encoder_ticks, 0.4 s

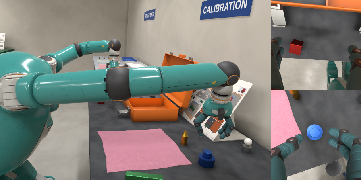R joints 124 63 -88 35 122 -86 16, 706 -348 128, 17 32 -93, 95 -30 7, 50, tips 0 -34 146, 12 33 146, -12 33 146. L joints 113 91 -63 114 -73 98 -38, 458 295 131, 0 0 -100, 0 -100 0, 126, tips 0 75 145, 12 -74 147, -12 -74 147. Torso joints 340. Base. Camera 269 -949 441, 25 94 -25, 97 -24 7
3459,2759,1044,2443,3431,1066,2235,50,0,-34,146,12,33,146,-12,33,146,3333,3088,1333,3345,1220,3168,1612,126,0,75,145,12,-74,147,-12,-74,147,340,0,0,2048

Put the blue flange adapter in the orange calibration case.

3443,2764,1050,2457,3430,1089,2245,52,0,-35,146,12,34,146,-12,34,146,3333,3088,1333,3345,1220,3168,1612,126,0,75,145,12,-74,147,-12,-74,147,340,0,0,2048
